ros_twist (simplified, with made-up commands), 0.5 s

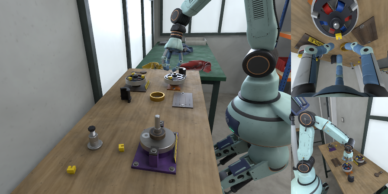R 335 -131 113, 23 31 -92, -19 94 27, 34, tips 0 -24 146, 21 13 146, -23 13 147. Base. Camera 432 759 388, 3 -90 -44, -100 -2 -3

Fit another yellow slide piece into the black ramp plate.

twist: {linear: {x: 0.000, y: 0.000, z: 0.000}, angular: {x: 0.00, y: 0.00, z: 0.00}}
gripper: {position: 0.034}
thumb: {thumb_x: 0.000, thumb_y: 0.000, thumb_z: 0.000}
index: {index_x: 0.000, index_y: 0.000, index_z: 0.000}
middle: {middle_x: 0.000, middle_y: 0.000, middle_z: 0.000}
cmd_vel: {linear: {x: 0.010, y: 0.051}, angular: {z: 0.001}}
